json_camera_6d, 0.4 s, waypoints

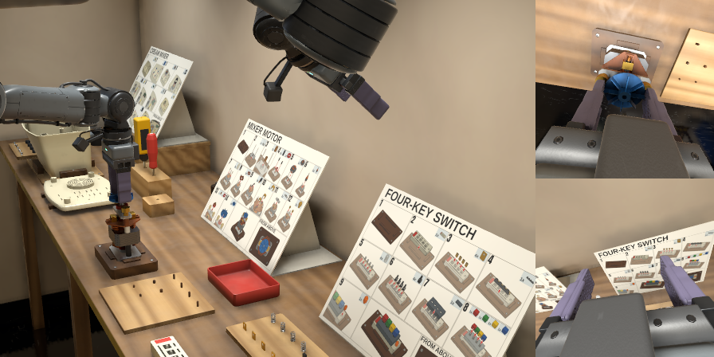R 154 -130 1190, 66 51 55, 42 37 -83, 94. L -339 34 1668, 0 95 31, 45 27 -85, 55. Base. Camera 720, 0 -95 -31
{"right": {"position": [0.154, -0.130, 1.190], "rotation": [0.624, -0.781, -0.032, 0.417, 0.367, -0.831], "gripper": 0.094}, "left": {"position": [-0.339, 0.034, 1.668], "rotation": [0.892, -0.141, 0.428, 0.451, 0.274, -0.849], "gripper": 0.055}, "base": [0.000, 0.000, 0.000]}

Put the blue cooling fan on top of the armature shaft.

{"right": {"position": [0.154, -0.130, 1.190], "rotation": [0.624, -0.781, -0.032, 0.417, 0.367, -0.831], "gripper": 0.094}, "left": {"position": [-0.339, 0.042, 1.671], "rotation": [0.892, -0.141, 0.429, 0.452, 0.273, -0.850], "gripper": 0.044}, "base": [0.000, 0.000, 0.000]}
